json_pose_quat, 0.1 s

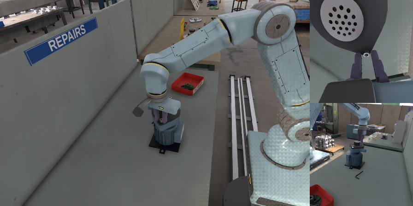R 551 137 185, 0 1 -100, -97 22 0, 20. Camera 388 629 648, 26 -75 -61, -96 -29 -6
{"arm": {"position": [0.551, 0.137, 0.185], "rotation": [0.002, -0.623, 0.782, 0.004], "gripper": 0.020}}

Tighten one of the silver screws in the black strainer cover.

{"arm": {"position": [0.550, 0.141, 0.186], "rotation": [0.001, -0.792, 0.611, 0.003]}}
